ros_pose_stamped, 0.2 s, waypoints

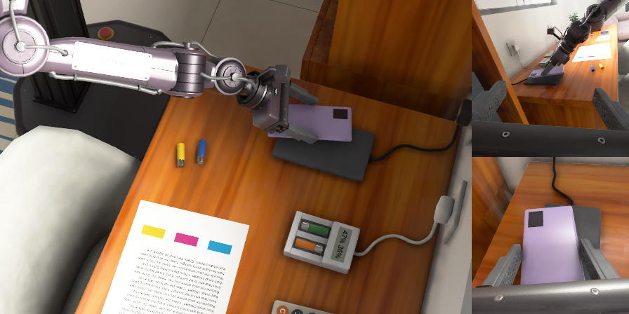R 611 -245 61, 76 20 -61, 25 -97 0, 73. L 393 107 190, 43 -90 -7, -86 -39 -33, 110. Camera 724 -1030 1333, -15 46 -88, 95 32 0
right_pose: {position: {x: 0.6113, y: -0.2448, z: 0.0614}, orientation: {x: -0.891, y: -0.113, z: -0.436, w: 0.056}}
right_gripper: {position: 0.0732}
left_pose: {position: {x: 0.3926, y: 0.1071, z: 0.1898}, orientation: {x: 0.545, y: -0.488, z: 0.629, w: 0.262}}
left_gripper: {position: 0.1100}

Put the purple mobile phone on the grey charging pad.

right_pose: {position: {x: 0.6305, y: -0.2542, z: 0.0561}, orientation: {x: -0.897, y: -0.044, z: -0.440, w: 0.023}}
right_gripper: {position: 0.0635}
left_pose: {position: {x: 0.3926, y: 0.1073, z: 0.1897}, orientation: {x: 0.546, y: -0.488, z: 0.629, w: 0.263}}
